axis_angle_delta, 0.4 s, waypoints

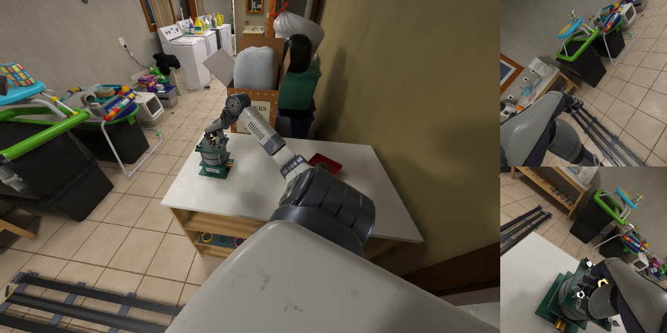R 522 -489 196, 0 0 -100, 95 32 0, 7, tips 15 36 125, 23 58 126, 7 58 125, -10 43 56, -22 42 51. L 625 -5 405, 0 0 -100, -100 0 0, 96, tips 15 12 123, 21 -106 124, 4 -106 125, -13 -107 122, -28 -104 102. Base. Head -58 46. Camera 92 -69 660, 37 -60 -72, -85 -52 0

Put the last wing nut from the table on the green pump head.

right position: 0.0 0.0 -1.1; rotation: 0.00 0.00 -1.00 0.5; gripper: 0.0; thumb: 0.2 1.9 -0.7; index: -0.2 -1.0 -0.4; middle: 0.0 -0.8 -0.3; ring: 0.0 0.0 0.0; little: 0.0 0.0 0.0
left position: 0.0 0.0 0.0
base: 0.0 0.0 0.0
